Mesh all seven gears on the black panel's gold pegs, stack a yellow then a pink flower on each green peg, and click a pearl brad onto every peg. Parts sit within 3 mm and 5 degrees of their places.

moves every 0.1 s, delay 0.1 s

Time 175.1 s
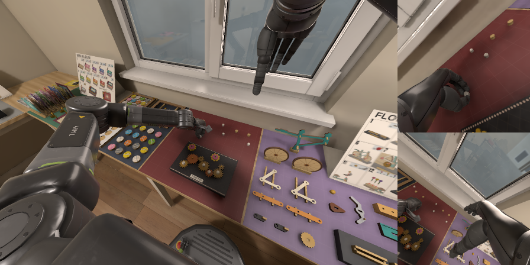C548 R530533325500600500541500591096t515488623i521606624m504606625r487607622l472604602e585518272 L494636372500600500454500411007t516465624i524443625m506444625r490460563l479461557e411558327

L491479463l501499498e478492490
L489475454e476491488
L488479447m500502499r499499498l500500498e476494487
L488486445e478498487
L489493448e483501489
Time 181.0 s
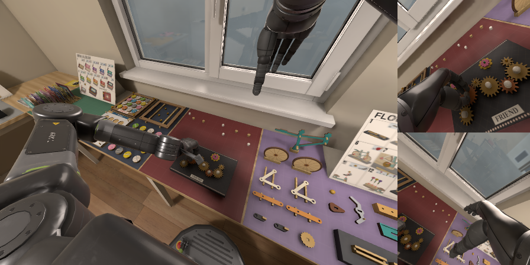C548 R530533325500600500541500591096t515488623i521606624m504606625r487607622l472604602e585519272 L484631334500600500453500412008t515466625i524443626m506442626r490460566l479461559e397559319

Lt500495499i499503499m500502499r500500499
Li499502498r500500498l500500499
L500498499t500494499r500500497l500500498
L500496499
L500493499
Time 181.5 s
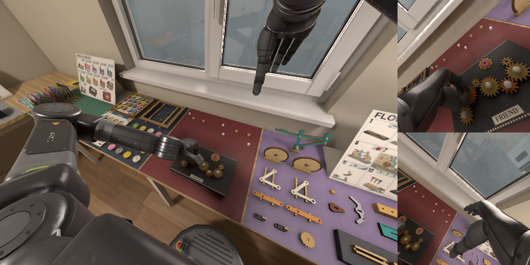C548 R530533325500600500541500591096t515488623i521606624m504606625r487607622l472604602e585519272 L484631334500600500453500412007t515465625i524444626m507443626r490460564l479461558e397559319

L500492499
L500494499i500502500r500499499l500499499
Lm500501500
L501498499i500501500
Li500502500m500501500r500501503l500501503
Lt500497500i500504500m500504500
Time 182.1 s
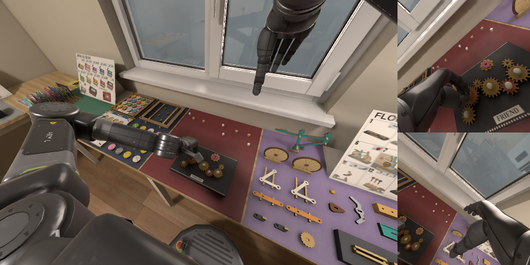C548 R530533325500600500541500591096t515488623i521606624m504606625r487607622l472604602e585519272 L484628334500600500453500412000t515461624i523446625m506445625r490459563l478460557e396558319

Lt500504500i500495500m500497500r500500502l500500502
L501496499t500510501i500489500m500490501r500500501l501500501
L500494501
L499491511i500492500m500493500
L498490524501501500500t500503500
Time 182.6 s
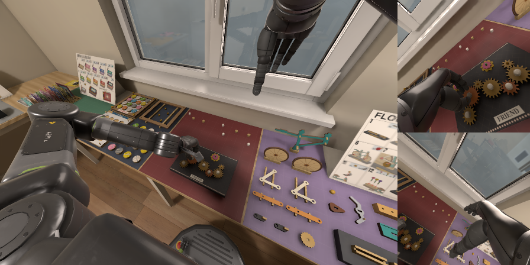C548 R530533325500600500541500591096t515488623i521606624m504606625r487607622l472604602e585519272 L484627335500600500453500412018t515469625i523437625m506436626r490460566l479461560e396557318

L497492540
L496496551500502500500e500490501
L495498558
L495498559500502500500
L495499559501502500500
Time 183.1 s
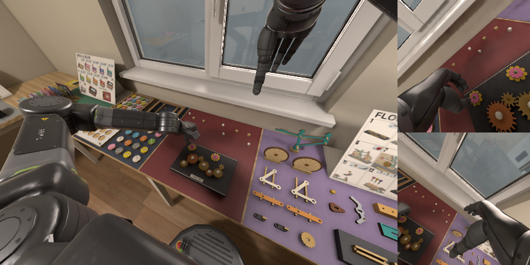C548 R530533325500600500541500591096t515488623i521606624m504606625r487607622l472604602e585518272 L482625360500600499451499413020t515471625i523436625m506436625r490460566l479461560e397553319

L495500558501502500500
L495501558e518497512
L495502558501502500500e521497513
L496503558e525500514
L495505557501502500500e529505515
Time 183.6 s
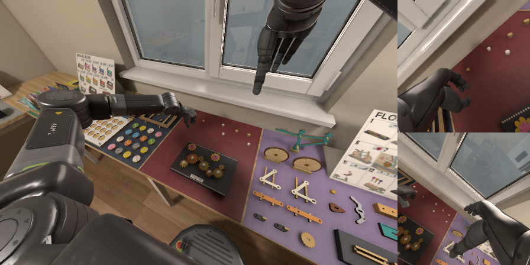C548 R530533325500600500541500591096t515488623i521606624m504606625r487607622l472604602e585518272 L480626389500600500448500415020t515471625i523436625m506436625r490460566l479461560e406552325

L495506557
L495506558501502500500
L496506554
L496506546501502500500
L497505534
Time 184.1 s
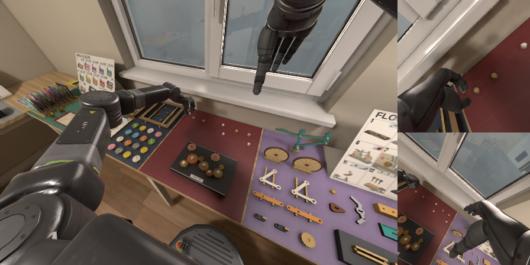C548 R530533325500600500541500591096t515488623i521606624m504606625r487607622l472604602e585518272 L478629417500600500445500416020t515471625i523436625m506436625r490460566l479461560e426560331

L498504522
L500504510
L501504502500501500500
hold
hold
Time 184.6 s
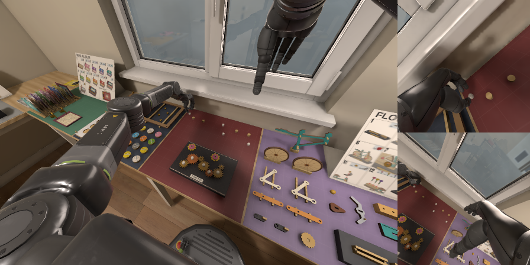C548 R530533324500600500541500591096t515488623i521606624m504606625r487607622l472604602e585518272 L477632423501600500444500417020t515471625i523436625m506436625r490460566l479461560e437565333

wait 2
L500498498
L500503497
L500511497501500501500
L500515497
L500512498
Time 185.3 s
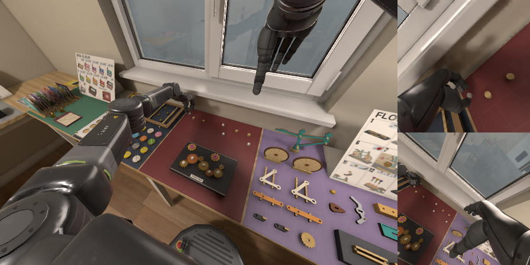C548 R530533325500600500541500591096t515488623i521606624m504606625r487607622l472604602e585518272 L477635423500600500444500417020t515471625i523436625m506436625r490460566l479461560e438567332

L500506498
L500502498500499500500
hold
hold
hold
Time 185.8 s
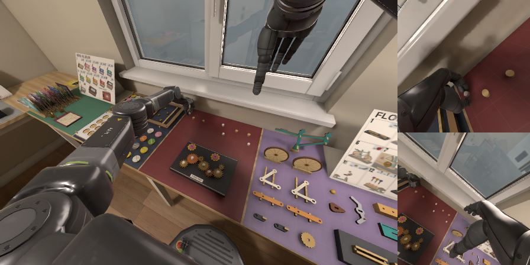C548 R530533325500600500541500591096t515488623i521606624m504606625r487607622l472604602e585518272 L477637423500600500445500417020t515470624i523436625m506436625r490460566l479461560e439569332

Lt500494500i500504500m500505500
hold
Li500505500m500505500
L501500498t500493499i500505500m500505500
Li500505500
Lt500492498i500501499m500502499r500500499l500500499
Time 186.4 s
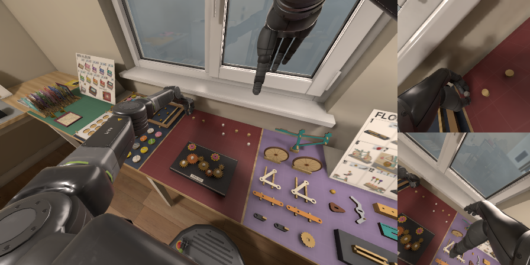C548 R530533325500600500541500591096t515488623i521606624m504606625r487607622l472604602e585518272 L477637423500600500445500417011t515468625i523442625m506442625r490460566l479461560e439568332

Lt501490498i500501499m500502499r500500497l500500497
Li500501499
L501496499i500503499r500500497
L501491497m499503499r500500497l500500498
L503486489t500494498l500500498
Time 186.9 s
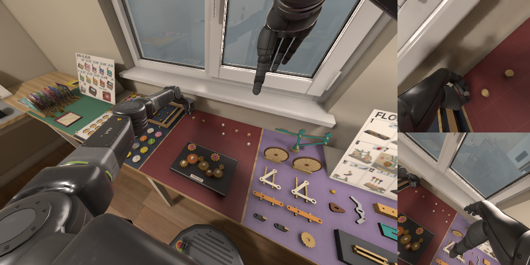C548 R530533325500600500541500591096t515488623i521606624m504606625r487607622l472604602e585518272 L477637422500600500445500417007t515464625i524442625m507442625r490460563l479461557e438568332

L504483477501499500500r500499498l500499498e462477499
L507485463500499500500l500499498
L509487452500498500500
L512490444r499499499
L513490441499498499500
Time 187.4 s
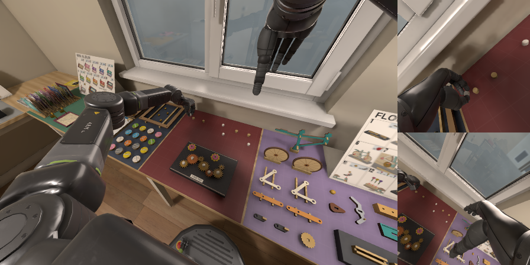C548 R530533325500600500541500591096t515488623i521606624m504606625r487607622l472604602e585518272 L480631408499600501446501416006t515464624i524442625m506443625r490459560l479460554e418555330

L513491439
L513491438499498500500e477490490
L514492438
L514493438499498500500
L514494439
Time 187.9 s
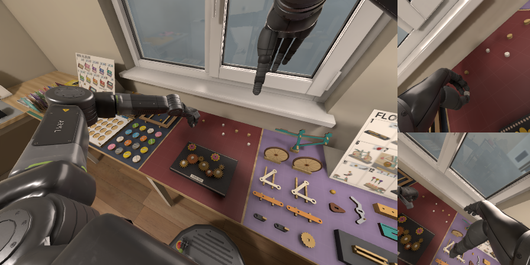C548 R530533325500600500541500591096t515488623i521606624m504606625r487607622l472604602e585518272 L485627378500600501448501414006t515464624i524442625m506443625r490459560l478460554e405551324

L513496439500498500500
L513496439e498504498
L513498439499498501500e504503502
L513498442e507504504
L512499447499498500500e512505506
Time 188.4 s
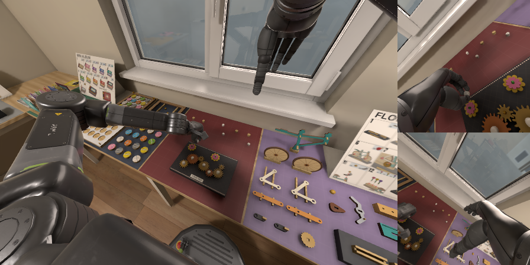C548 R530533325500600500541500591096t515488623i521606624m504606625r487607622l472604602e585518272 L491626352500600501451501413006t515464624i524442625m506443625r490459560l478460554e403553323

L509499458e511506505
L506499469500499500500
L504500481
L502502492
L501503497499500501500
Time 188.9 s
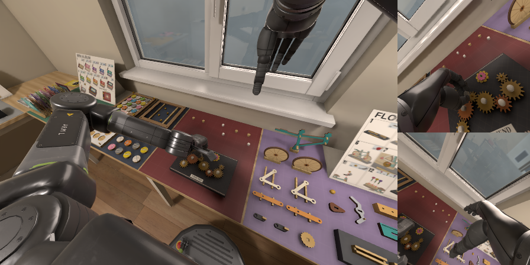C548 R530533325500600500541500591096t515488623i521606624m504606625r487607622l472604602e585519272 L494626333500600501453501412006t515464624i524442625m506443625r490459560l478460554e408556326

hold
hold
hold
L500502499
L499504499501500499500
